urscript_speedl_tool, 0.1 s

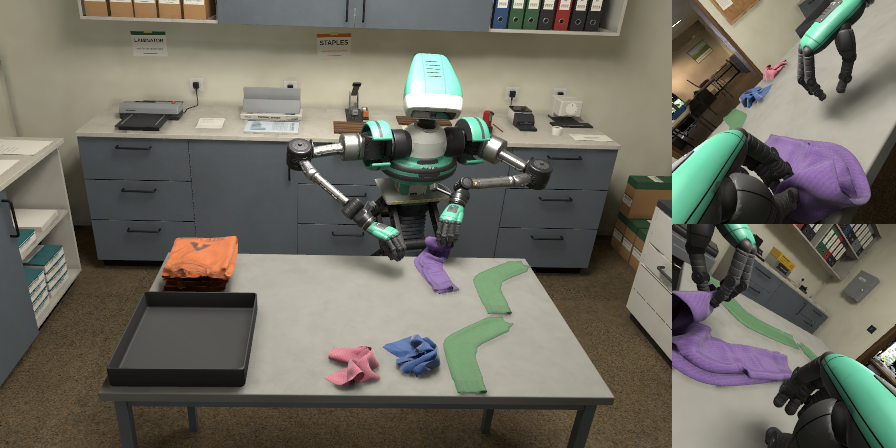R 238 958 1727, 32 93 -20, 79 -38 -48, 20, tips 15 29 124, 21 65 125, 4 65 125, -12 65 121, -28 68 110. L 410 938 1811, -11 97 -21, 43 23 87, 0, tips 19 -44 122, 23 -61 127, 4 -56 125, -13 -50 122, -28 -52 109. Base. Camera 1012, 1 44 90, 100 -3 0

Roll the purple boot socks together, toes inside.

speedl(in_tool([0.000, 0.000, 0.000, 0.00, 0.00, 0.00]), a=5) # right
rq_move(200) # right
set_thumb([0.000, 0.000, 0.000]) # right
set_index([0.000, 0.000, 0.000]) # right
set_middle([0.000, 0.000, 0.000]) # right
set_ring([0.000, 0.000, 0.000]) # right
set_little([0.000, 0.000, 0.000]) # right
speedl(in_tool([-0.023, 0.034, 0.029, 0.07, 0.03, 0.00]), a=5) # left
rq_move(255) # left
set_thumb([0.000, 0.000, 0.000]) # left
set_index([0.000, 0.000, 0.000]) # left
set_middle([0.000, 0.000, 0.000]) # left
set_ring([0.000, 0.000, 0.000]) # left
set_little([0.000, 0.000, 0.000]) # left
set_base([0.000, 0.000, 0.00])
